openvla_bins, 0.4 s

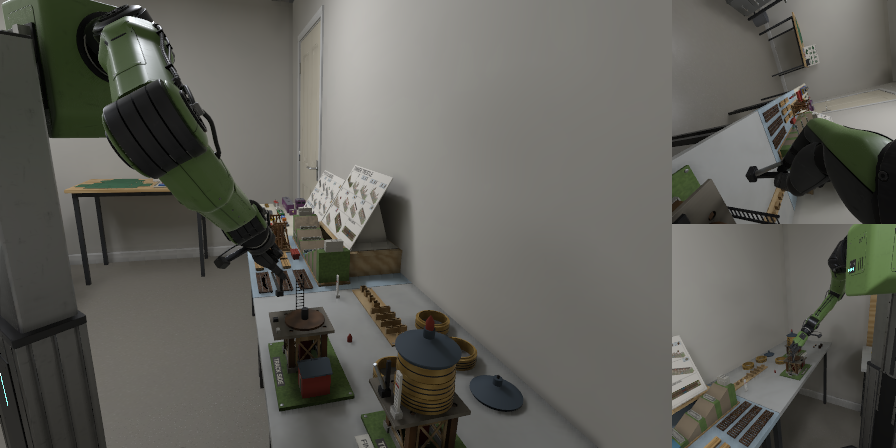R -133 117 874, 50 71 49, -44 -28 86, 0, tips 15 38 124, 16 55 126, 6 44 67, -10 38 58. Base. Camera 524, 3 -97 -26

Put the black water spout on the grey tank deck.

128 128 128 128 128 128 0 128 128 128 128 128 128 128 128 128 128 128 128 128 128 124
